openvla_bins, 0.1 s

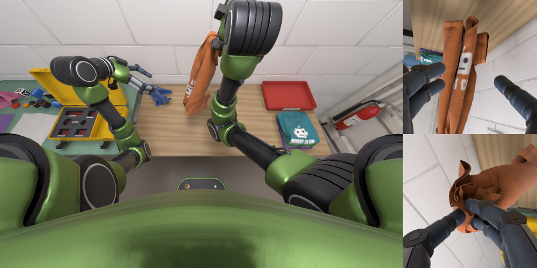R 55 -300 425, -20 -26 95, -24 95 21, 0, tips 0 -11 145, 12 2 147, -12 5 147. L -209 -214 549, 66 5 75, -36 -86 37, 59, tips 0 39 146, 12 -37 146, -12 -38 146. Base. Head 0 66. Camera 839, 1 -40 -92

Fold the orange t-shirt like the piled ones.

129 128 128 128 128 128 0 128 128 128 128 128 128 128 128 128 129 128 128 128 128 128 121 128 128 128 128 128 128 128 128 128 128 106 128 128 128
